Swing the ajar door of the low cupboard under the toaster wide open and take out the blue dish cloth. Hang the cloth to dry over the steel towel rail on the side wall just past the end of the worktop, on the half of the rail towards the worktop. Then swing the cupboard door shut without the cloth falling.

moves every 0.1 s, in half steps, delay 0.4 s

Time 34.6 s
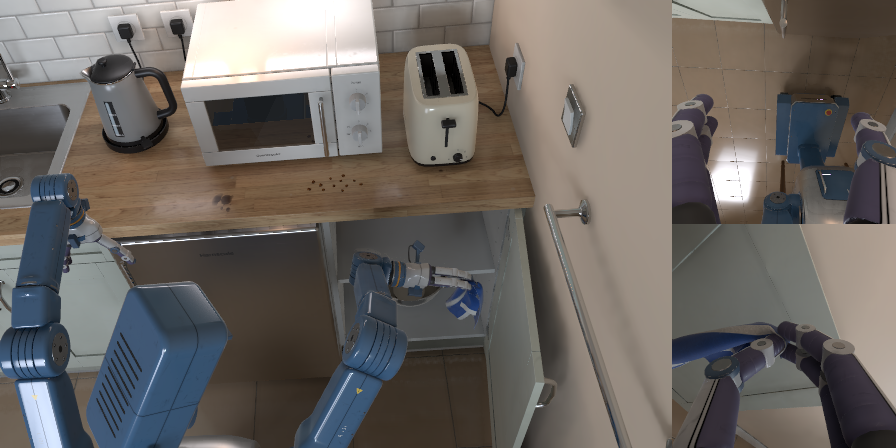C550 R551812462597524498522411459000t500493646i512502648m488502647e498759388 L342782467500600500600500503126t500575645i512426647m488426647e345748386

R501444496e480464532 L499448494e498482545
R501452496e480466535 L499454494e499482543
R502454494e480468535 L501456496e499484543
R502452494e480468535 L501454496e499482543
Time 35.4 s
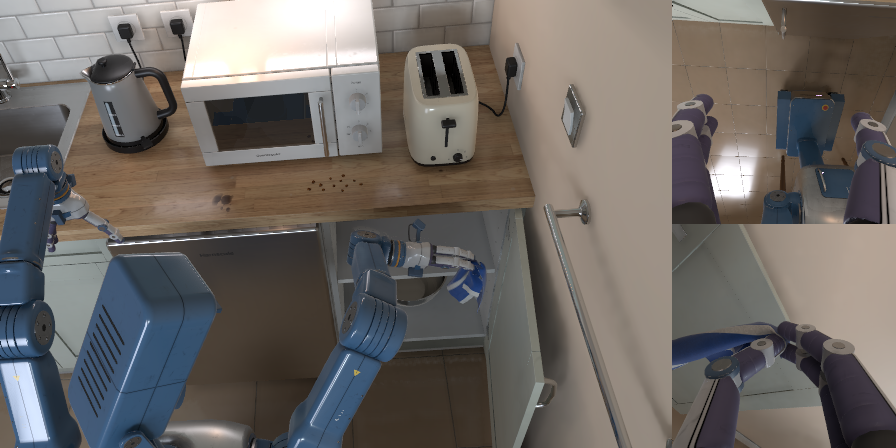C550 R551792462597525498522411459000t500493646i512502648m488502647e498740387 L342763467500600500600500503126t500575645i512426647m488426647e345730387

R502456494e479468539 L499458494e499484543
R502454494e481468538 L499458494e499484543
R502452494e479468537 L500456493e499484543
R502456494e479470539 L502458494e500484544
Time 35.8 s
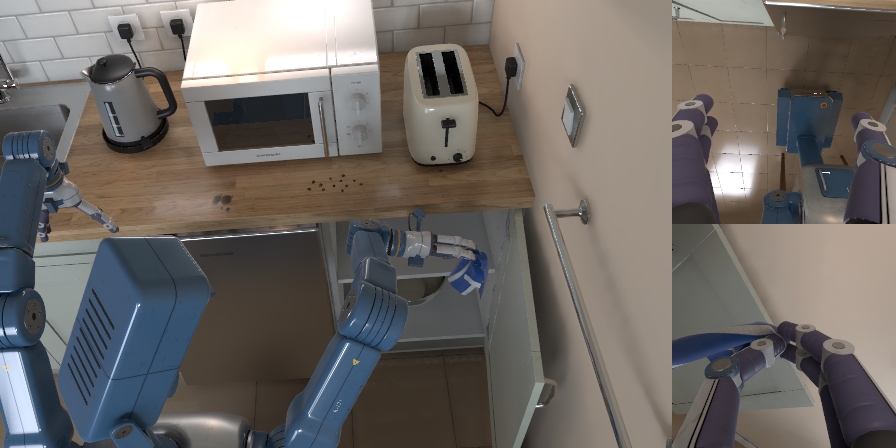C550 R551783462597525498522412459000t500493646i512502648m488502647e498731387 L342754467500600500600500503126t500575645i512426647m488426647e345720386

R502456494e479468539 L502458494e499484546
R502452494e478468538 L499456494e498484548
R502454494e478468538 L499456494e499484546
R502456494e478470541 L500458493e499484546
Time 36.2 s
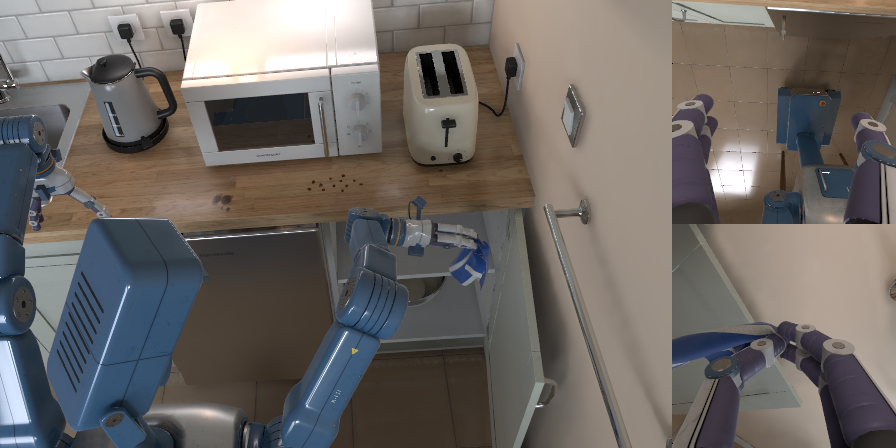C550 R551773462597525498522412459000t500493646i512502648m488502647e499722387 L342743467500600500600500503126t500575645i512426647m488426647e345711386

R502456494e478470541 L500458493e499484546
R502454494e477468540 L500456493e498484548
R502454494e477468540 L499458494e498486548
R502458494e477470543 L499462494e499484546
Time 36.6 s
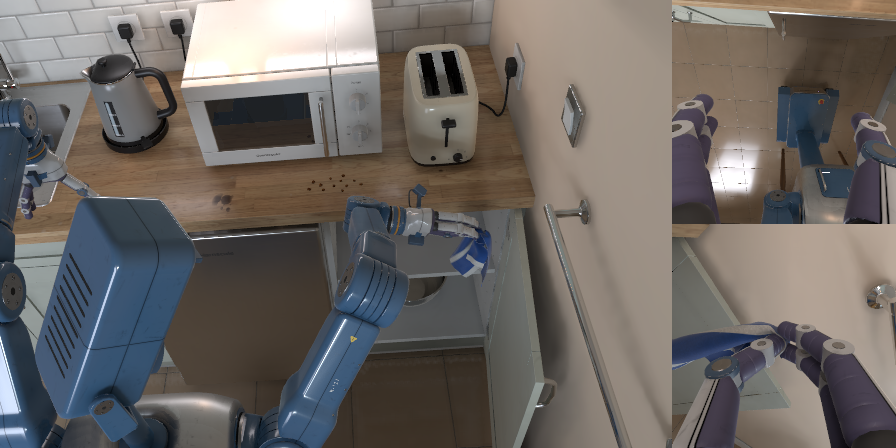C550 R551765462597525498522412459000t500493646i512502648m488502647e499712387 L342735467500600500600500503126t500575645i512426647m488426647e345701386

R503470492e478474545 L500472493e499484543
R503478492498502499500e479486544 L502480494e499496543
hold
hold
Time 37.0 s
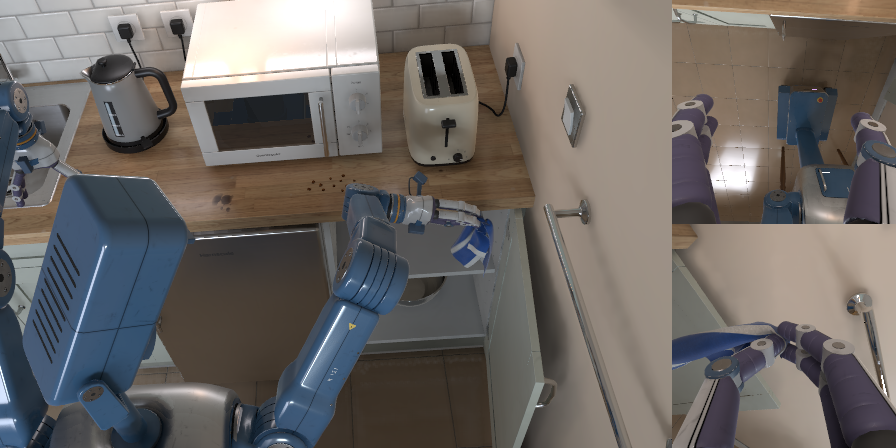C550 R551756463597525498522412459000t500493646i512502648m488502647e499703387 L342726467500600500600500503126t500575645i512426647m488426647e345692385

R502496494500500500500 L499498494
hold
hold
hold
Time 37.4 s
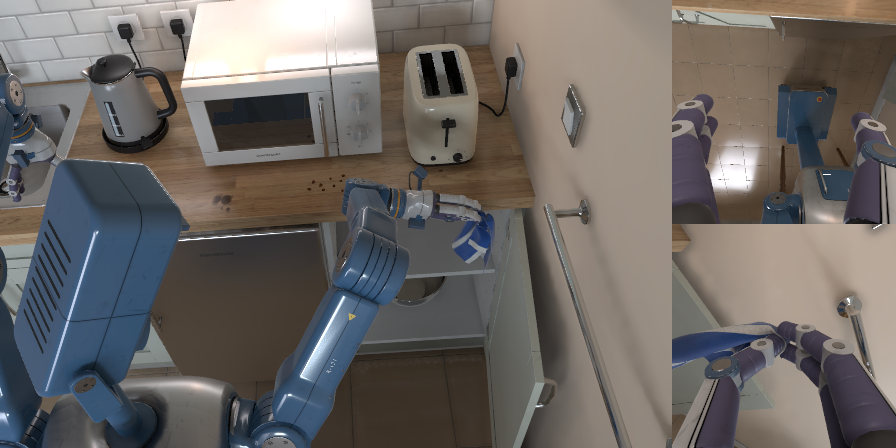C550 R551753462597524498521411459000t500493646i512502648m488502647e499700388 L342724467500600500600500503126t500575645i512426647m488426647e345688385

hold
hold
hold
R502494494 L500496493
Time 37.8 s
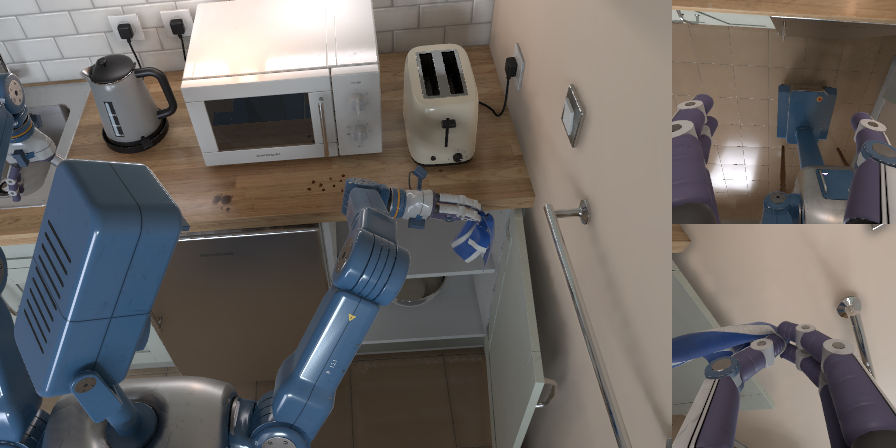C550 R551753462597524498521411459000t500493646i512502648m488502647e499700387 L342723467500600500600500503126t500575645i512426647m488426647e345688385

R502486494e475500541 L500488493e498516548
R502476494e477488540 L500480493e498506548
R500468493e477480540 L500470493e498496548
R501460491e477474540 L500462493e498492550
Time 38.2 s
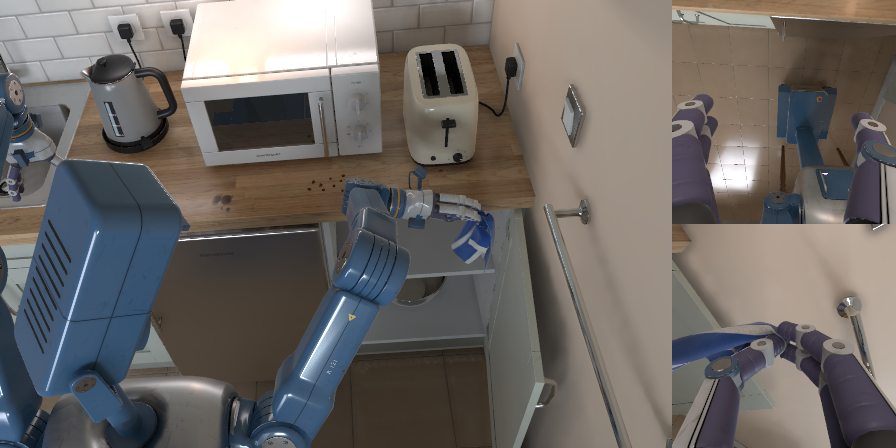C550 R551753462597524498521411459000t500493646i512502648m488502647e499700387 L342723467500600500600500503126t500575645i512426647m488426647e345688385

R503450492e477468540 L499454494e499488553
R503444492e476464537 L499446494e499488556
R502446494e475466539 L500448493e498488555
R502450494e474466540 L500452493e499488553
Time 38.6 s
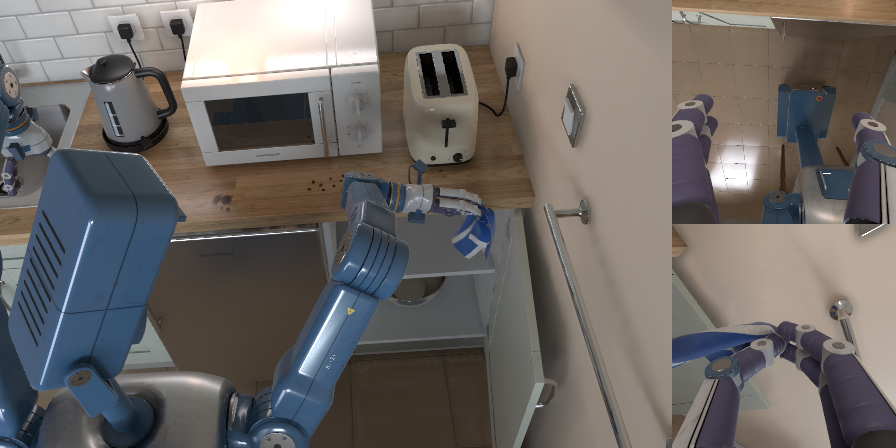C550 R551747462597524498521411459000t500493646i512502648m488502647e499694387 L342717467500600500600500503126t500575645i512426647m488426647e345681385

R503452492e475468541 L500456493e499488553
R503454492e475468541 L500458493e499488553
R503458492e476470544 L502460494e498488550
R503456492e476468544 L500458493e499488553
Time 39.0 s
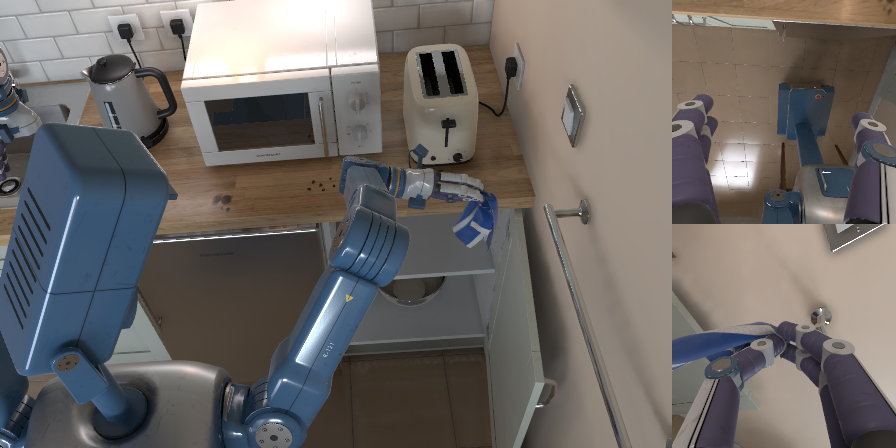C550 R551736462597524498521411459000t500493646i512502648m488502647e499684387 L342706467500600500600500503126t500575645i512426647m488426647e345672385

R503454492e474468543 L500458493e499490553
R502454494e474468543 L500458493e499488553
R501454491e473468545 L500456493e499488553
R501454491e474468543 L500456493e498490555
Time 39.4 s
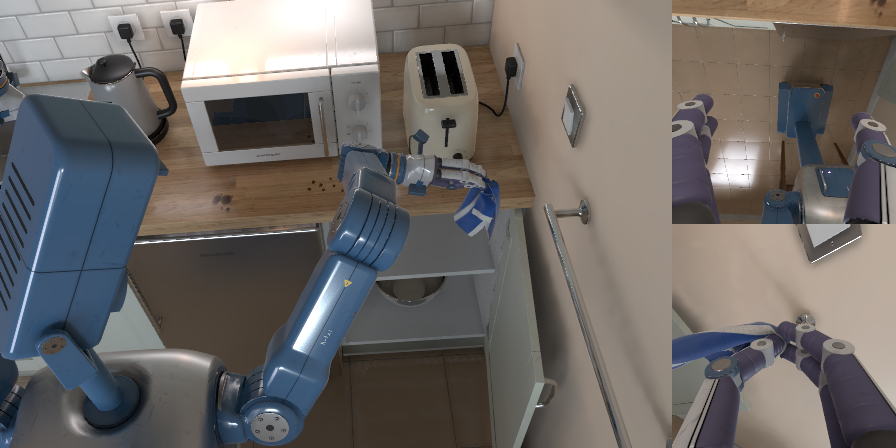C550 R551725462597524498521411459000t500493646i512502648m488502647e499674386 L342696467500600500600500503126t500575645i512426647m488426647e345663385

R503456492e475470546 L500460493e498490555
R503456492e475470546 L500458493e498490555
R503456492e475470546 L500458493e498490555
R503456492e475470546 L500458493e498490555
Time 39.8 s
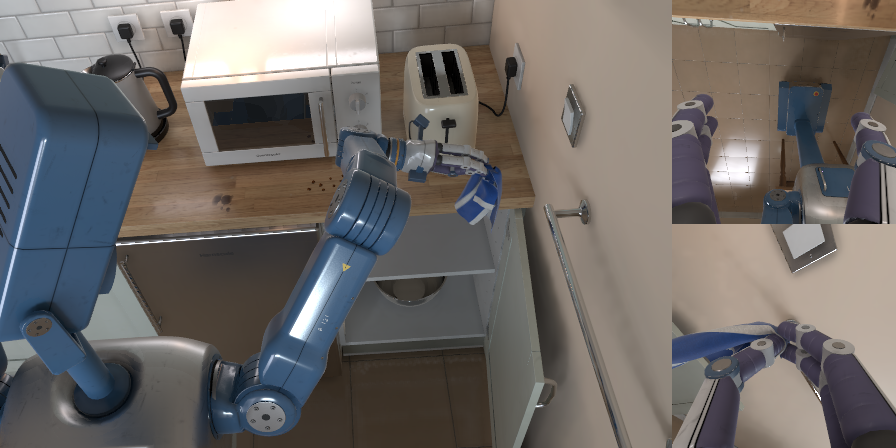C550 R551716462597524498521411459000t500493646i512502648m488502647e499665386 L342686467500600500600500503126t500575645i512426647m488426647e345654385

R503454492e473468545 L500456493e498490558
R503454492e473470545 L500456493e498492558
R503456492e472470546 L500458493e498492558
R503454492e472468546 L500458493e498490558
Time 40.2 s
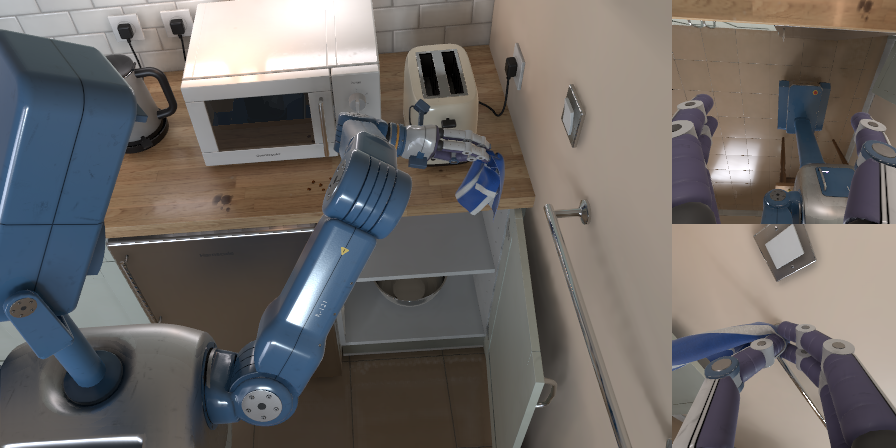C550 R551708462597524498521411459000t500493646i512502648m488502647e499656386 L342678467500600500600500503126t500575645i512426647m488426647e345644384

R503456492e474468547 L500460493e498490558
R503458490e474470547 L500462493e498490558
R503464490e474472550 L500466493e498490555
R503470492e473478552 L500474493e499494553
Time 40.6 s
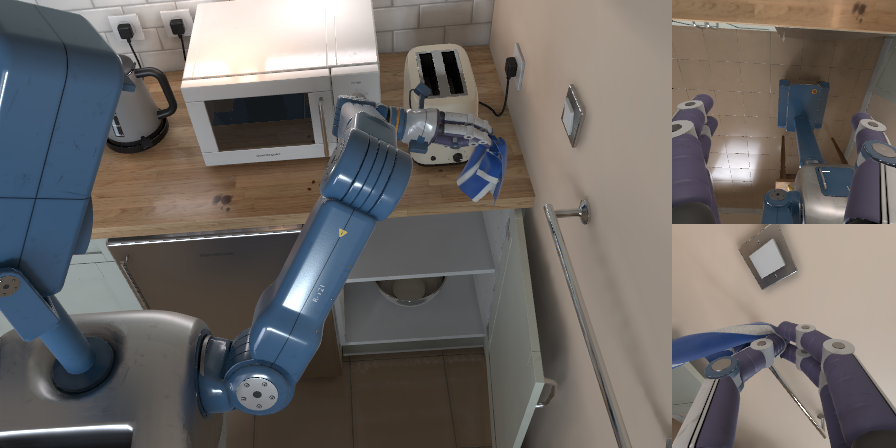C550 R551699463597524498521411459000t500493646i512502648m488502647e499647386 L342669467500600500600500503126t500575645i512426647m488426647e345635384

R503482492e471492551 L500486493e498510555
L500494493
hold
hold
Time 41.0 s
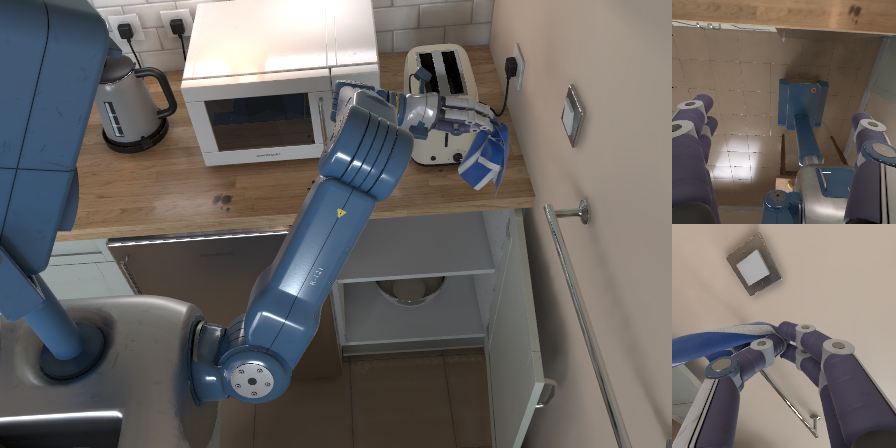C550 R551691462597524498521411459000t500493646i512502648m488502647e500638386 L342662467500600500600500503126t500575645i512426647m488426647e345626383

hold
hold
hold
hold
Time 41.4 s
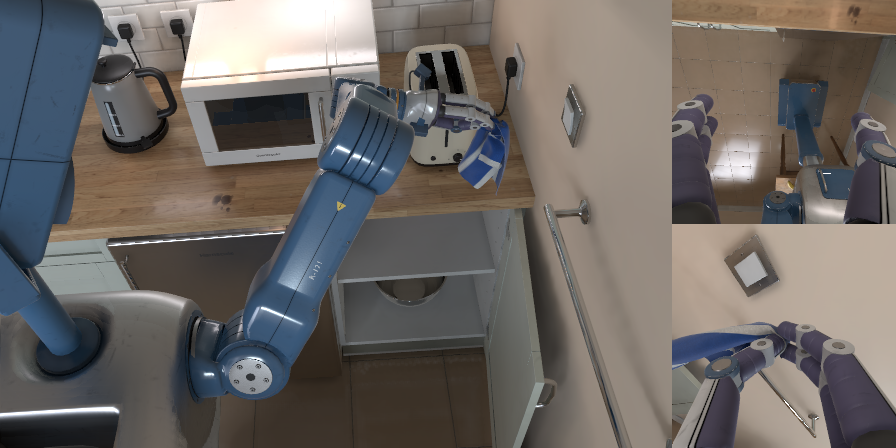C550 R551691462597524498521411459000t500493646i512502648m488502647e500637387 L342661467500600500600500503126t500575645i512426647m488426647e345625383

hold
hold
hold
hold
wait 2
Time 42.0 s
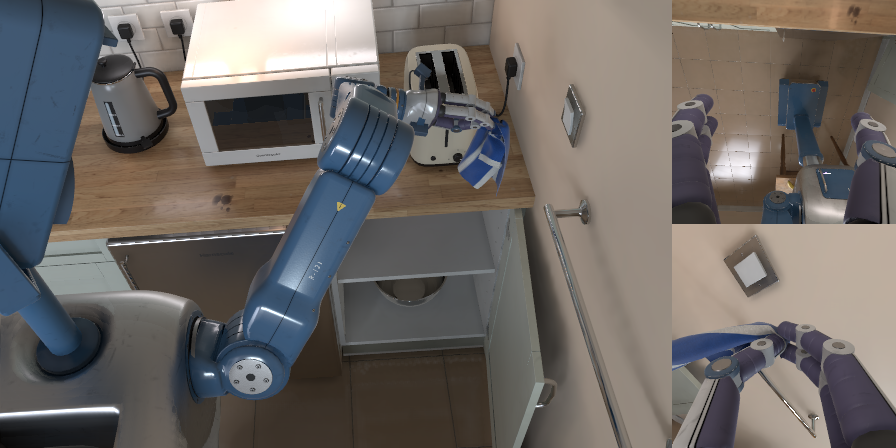C550 R551691463597524498521411459000t500493646i512502648m488502647e500637387 L342661467500600500600500503126t500575645i512426647m488426647e345625383

hold
R519490480503510502500
R536480464505522503500
R552474451508530506500
R559470444510534507500
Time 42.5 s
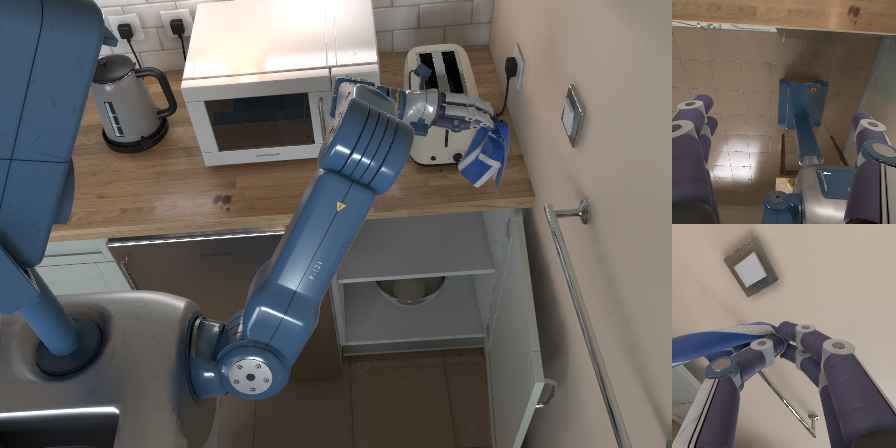C550 R551691462597524498521411459000t500493646i512502648m488502647e500637387 L342661467500600500600500503126t500575645i512426647m488426647e345625383

R563468439511536508500
R562468436511536508500t500519490i500484492m500485492
R566470432510538507500t500518490i500485492
R566476432509536509500t500519490i500484492
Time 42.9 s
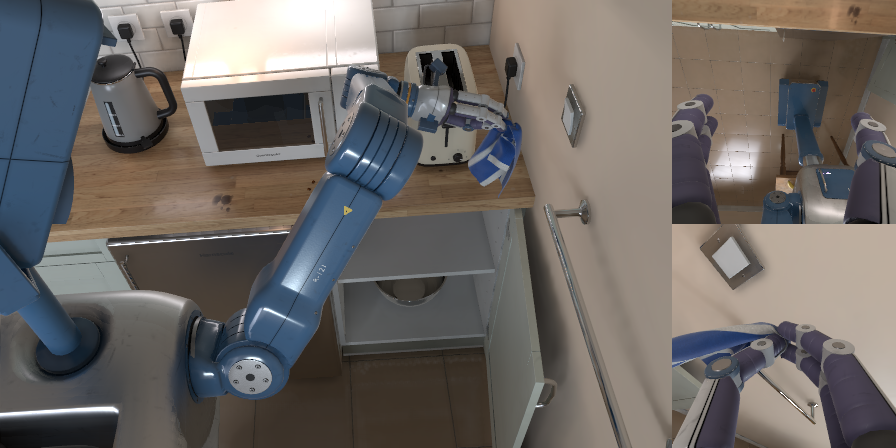C550 R560686455594529481516415450000t500493646i512502648m488502647e505640384 L342661467500600500600500503126t500575645i512426647m488426647e345625383

R564482430509532509500t500522488i500482490m500483491
R558488436507528507500t500525486i500480489m500481490
R551492438506524509500t500527483i500478487m500478488
R546494442506520509500t500529481i500475485m500476486
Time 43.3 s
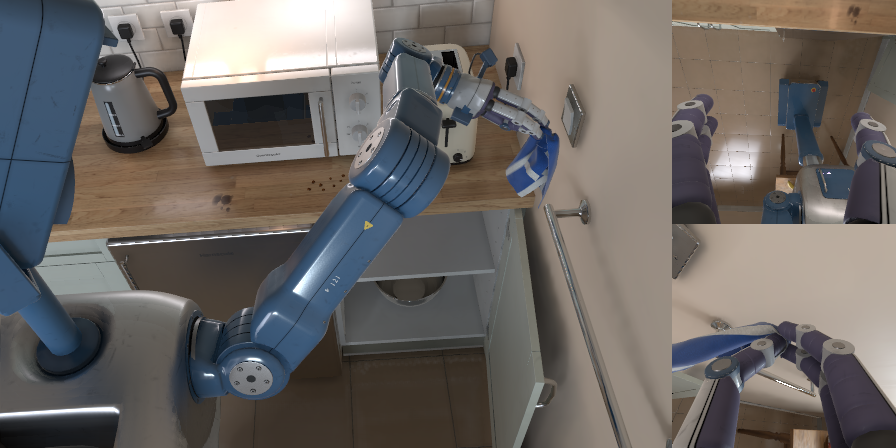C550 R572682444585536463508419441000t500493646i512502648m488502647e512644381 L342661467500600500600500503126t500575645i512426647m488426647e345625383

R545494441506520509500t500529482i500476486m500477487
R542498444504520508500t500523487i500481490m500482490
R532510454504516505500t500518491i500485492m500486493
R523526465502512501500t500516492i500487493m500487494
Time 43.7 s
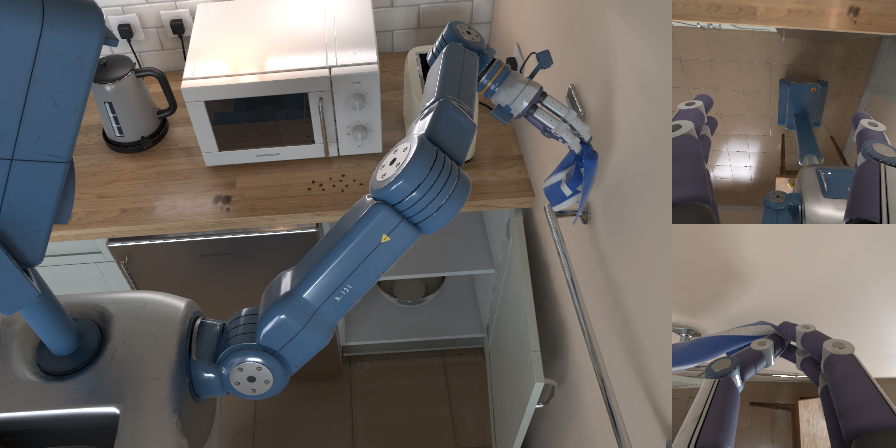C550 R583680432574545450503424436000t500493646i512502648m488502647e518649378 L342661467500600500600500503126t500575645i512426647m488426647e345625383

R510546475497510498500
R502566484495508494500
R498576486493506493500
R498576486492506494500
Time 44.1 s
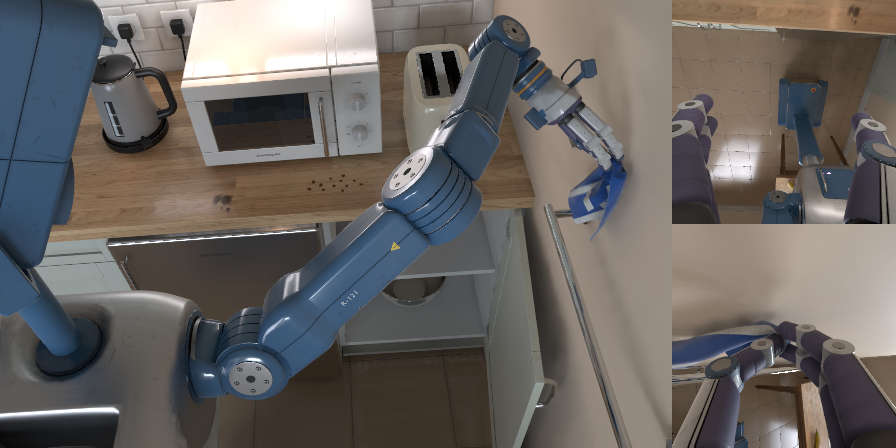C550 R591682424565551443498426433000t500493646i512503648m488502647e521653378 L342661467500600500600500503126t500575645i512426647m488426647e345625383

R500574486492508494500
R500574486495508494500
R498574486495506494500
R493568485493504495500
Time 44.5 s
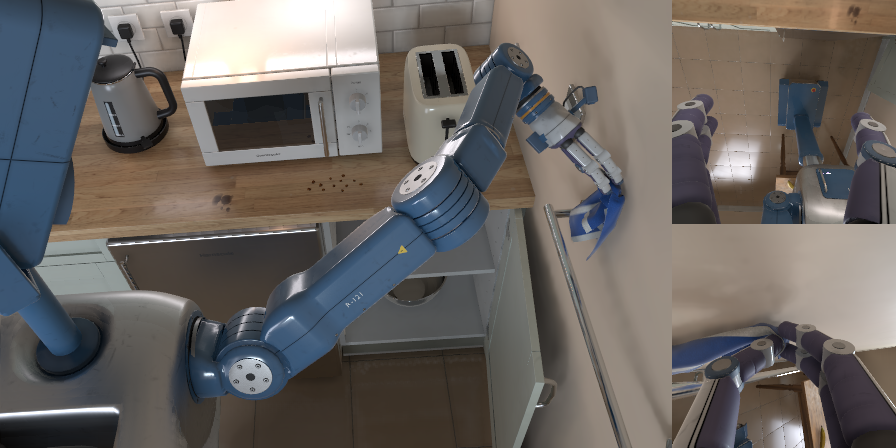C550 R592698423564545438491423436000t500493646i512503648m488502647e523659381 L342661467500600500600500503126t500575645i512426647m488426647e345625383

R478554487491502499500
R460538487489498502500
R443522487488494506500
R437510485489492509500t500518491i500485493m500486493
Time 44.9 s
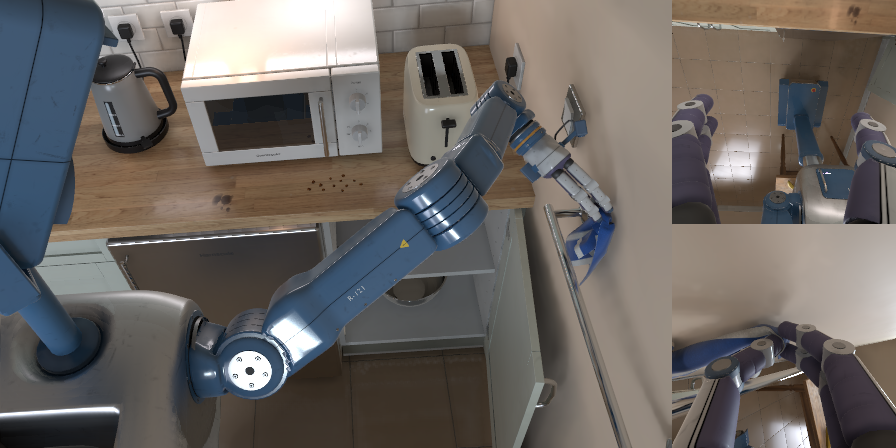C550 R592714423564538433485421440000t500493646i512503648m488502647e524666387 L342661467500600500600500503126t500575645i512426647m488426647e345625383

R436512484487492511500t500520489i500483491m500484491
R442518485486494510500t500523487i500481490m500482490
R445526488486492510500t500526485i500479488m500479489
R451532490487492511500t500528482i500477486m500477487
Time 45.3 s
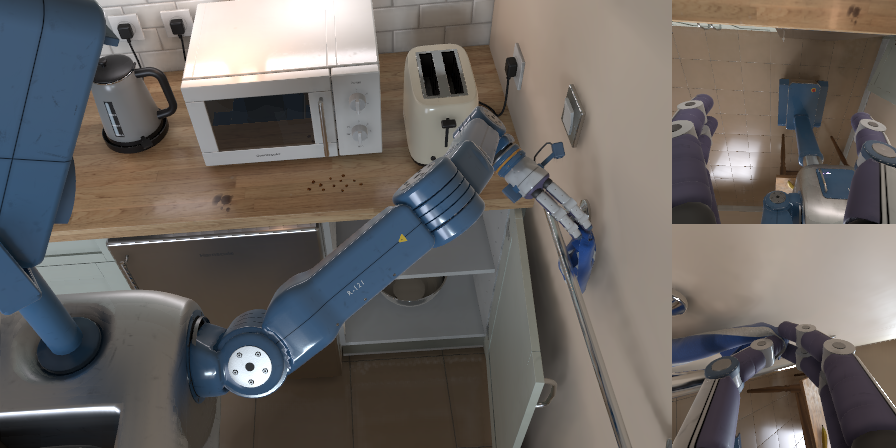C550 R581721424566535434491416446000t500493646i512503648m488502647e523665387 L342661467500600500600500503126t500575645i512426647m488426647e345625383

R462538488489494509500t500526485i500479488m500479489
R474542489489494509500t500525486m500480489
R491544491490494507500t500519490i500484492m500485492
R509544491492496504500t500516492i500487493m500487493
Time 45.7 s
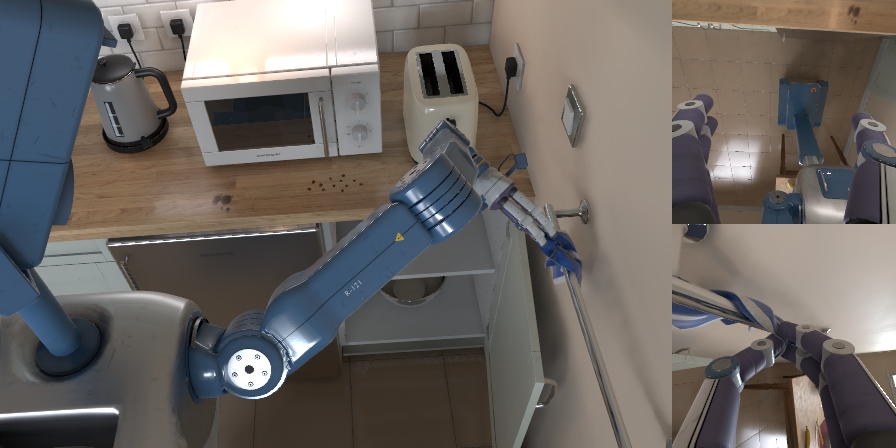C550 R570727424568534435499412453000t500493646i512502648m488502647e521663389 L342661467500600500600500503126t500575645i512426647m488426647e345625383

R519544491495498504500m500487494
R523540492495498504500
R523536492496498502500
R519528491498498503500
